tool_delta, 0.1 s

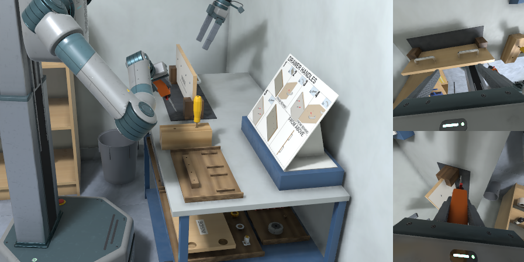R -110 733 1847, 29 62 73, -91 40 3, 42. L 47 617 2079, -42 90 -10, 19 -2 -98, 120. Base. Camera 902, 1 45 89, 100 -3 0

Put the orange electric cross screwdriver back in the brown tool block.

R528463451487511511490 L497495490500500500500 B500500500
